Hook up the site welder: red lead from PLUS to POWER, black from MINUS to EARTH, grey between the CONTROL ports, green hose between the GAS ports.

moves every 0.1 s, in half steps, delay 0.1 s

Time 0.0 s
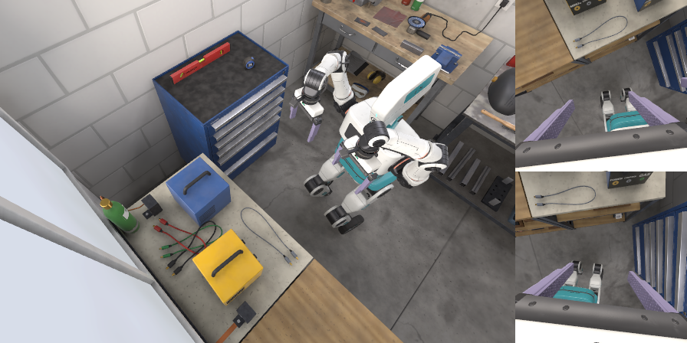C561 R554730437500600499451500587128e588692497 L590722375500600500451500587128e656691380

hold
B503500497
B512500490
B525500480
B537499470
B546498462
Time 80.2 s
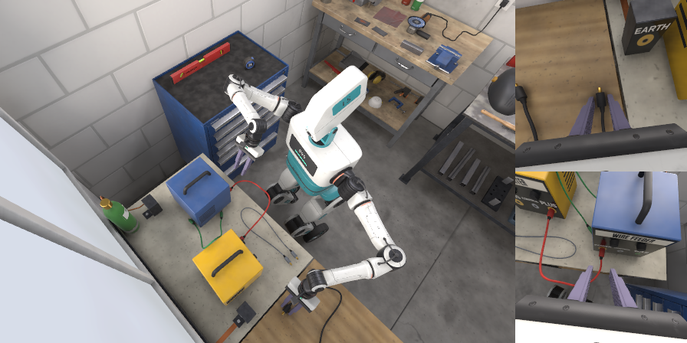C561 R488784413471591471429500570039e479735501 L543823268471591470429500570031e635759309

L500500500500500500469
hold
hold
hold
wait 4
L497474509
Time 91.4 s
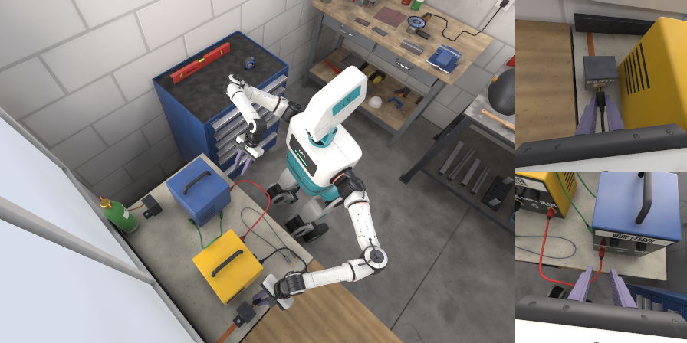C561 R488784413471591471429500570039e479735501 L510813275453587486431474568019e614752306

L485500484
L482500481
L480500480497500503500
hold
hold
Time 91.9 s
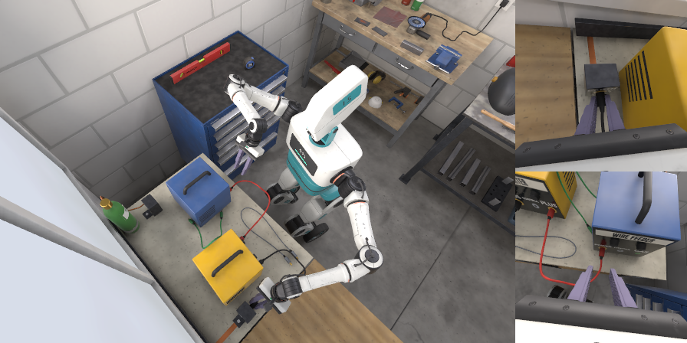C561 R488784414471591471429500570039e479735501 L508813272454587486431474568019e610752306

L488500487
hold
hold
L495500496499498504500
L503500503499498502500
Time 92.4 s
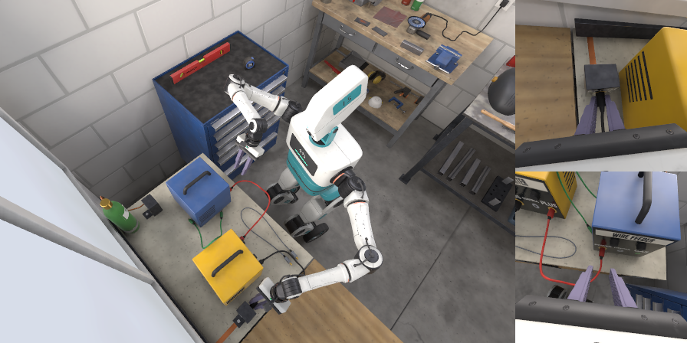C561 R488784414471591471429500570039e479735501 L508813272454588486431475568019e610752306

L504500506
hold
hold
L501500503503502499512
L500498500
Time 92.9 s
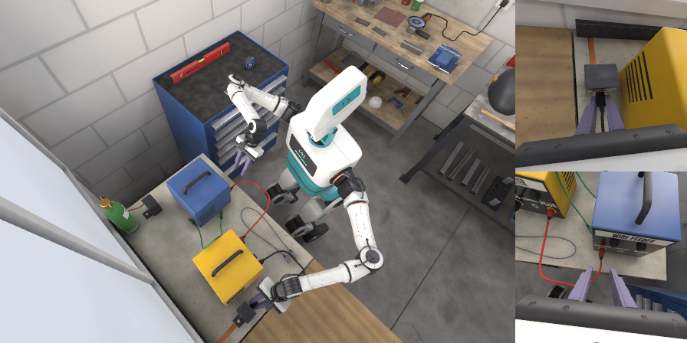C561 R488785413471591471429500570039e479735501 L508813272453587485431474567019e611752305

L506488502
L513478505
L519464507
L523462508497498501496
L525470513498490499500
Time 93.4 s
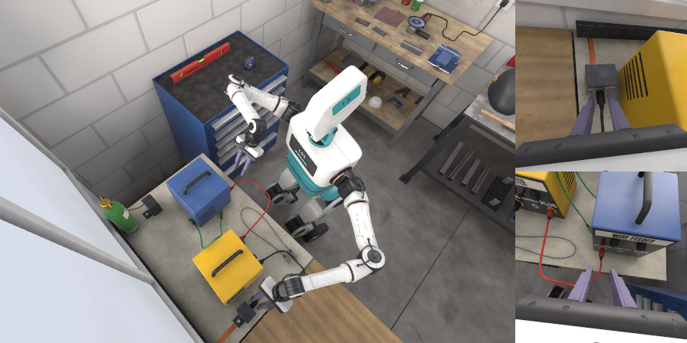C561 R488784413471591471429500570039e479735501 L510807273453587485431474568031e614751306

L531472526499480496495
L548478549499462491500
L560488569498444489495e521482506
L567494580498434489500e502476505
L568498582498430487500
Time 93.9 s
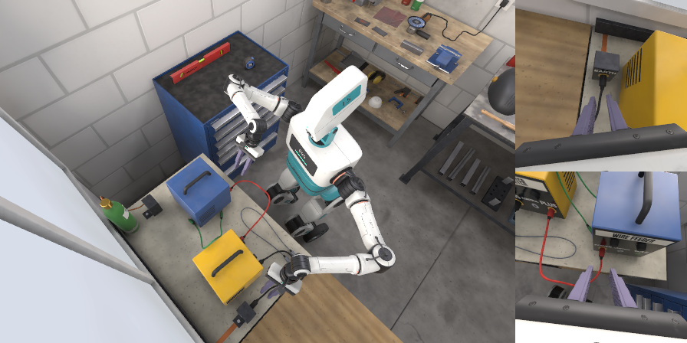C561 R488785413471591471429500570039e479735501 L521802283463589472414479546025e620749307

L569500585501428485500
L571500587504428484500
L570502589505428485500
L569504591507430486500e448468509
L568510593509432486500e454472509
